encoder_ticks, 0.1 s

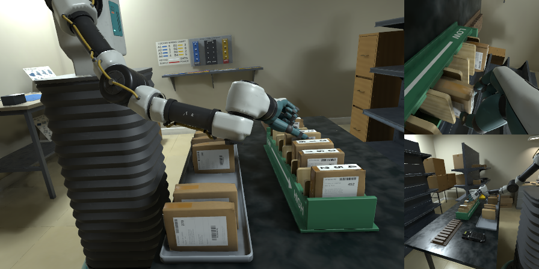R joints 30 25 45 -92 59 24, 632 -300 864, 83 1 -56, -1 100 0, 18, tips 16 25 125, 15 71 125, 7 45 63, -10 43 56, -22 42 51. Torso joints 381. Base. Camera 434 -962 1093, -9 95 -31, 99 7 -9
2395,2334,2556,1006,2714,2318,18,16,25,125,15,71,125,7,45,63,-10,43,56,-22,42,51,381,0,0,2048

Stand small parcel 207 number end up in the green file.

2395,2334,2556,1004,2715,2320,22,16,22,125,15,73,125,7,45,63,-10,43,56,-21,41,52,381,0,0,2048
